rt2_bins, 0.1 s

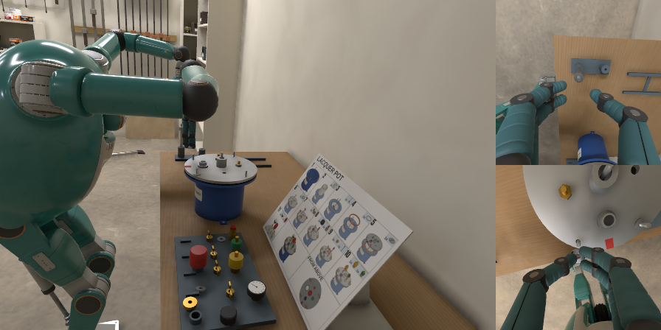R 398 -3 224, 1 0 -100, -23 -97 0, 3, tips 0 -11 145, 12 9 147, -12 10 147. L 395 423 249, 1 0 -100, 100 -1 1, 34, tips 0 26 145, 12 -25 147, -12 -25 146. Base. Camera 296 -1024 561, 27 89 -37, 96 -26 9

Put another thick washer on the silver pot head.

0 129 127 126 128 128 128 255 128 128 128 128 128 128 128 128 128 128 128 128 128 128 128 186 128 128 128 128 128 128 128 128 128 128 128 128
